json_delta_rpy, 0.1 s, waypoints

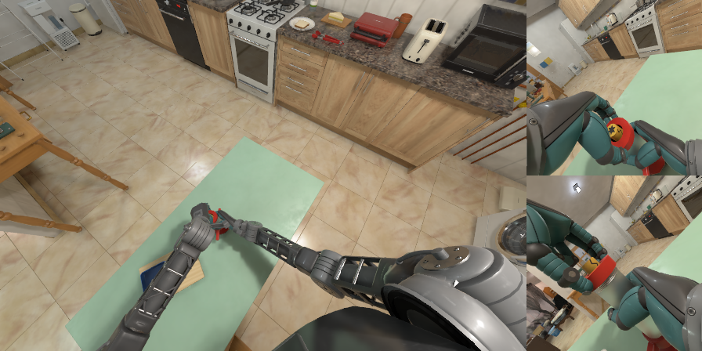R 479 113 920, 18 96 -20, 98 -19 0, 0, tips 16 41 121, 22 60 122, 5 49 122, -12 57 118. L 475 78 999, -1 0 -100, -100 5 1, 51, tips 16 -14 124, 24 -81 126, 7 -79 125, -10 -43 55. Base. Camera 214 -32 1740, 38 -23 -90, -51 -86 0

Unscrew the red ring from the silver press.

{"right": {"position": {"x": -0.2, "y": -1.4, "z": -1.0}, "rotation": {"roll": -0.2, "pitch": -0.1, "yaw": -0.2}, "thumb": {"thumb_x": 1.2, "thumb_y": 21.9, "thumb_z": -9.8}, "index": {"index_x": -0.7, "index_y": -8.0, "index_z": -2.7}, "middle": {"middle_x": 0.1, "middle_y": -5.3, "middle_z": -2.3}, "ring": {"ring_x": 0.5, "ring_y": -1.7, "ring_z": -0.2}}, "left": {"position": {"x": -2.4, "y": -0.7, "z": 0.0}, "rotation": {"roll": 0.6, "pitch": -0.1, "yaw": 39.0}, "grip": 0.38, "thumb": {"thumb_x": 3.4, "thumb_y": -40.2, "thumb_z": -12.0}, "index": {"index_x": -2.6, "index_y": 21.3, "index_z": -4.0}, "middle": {"middle_x": -0.5, "middle_y": 20.1, "middle_z": -5.9}, "ring": {"ring_x": 0.0, "ring_y": -0.2, "ring_z": -0.3}}, "base": {"forward": 0.1, "left": 0.0, "turn_left": 0.0}}
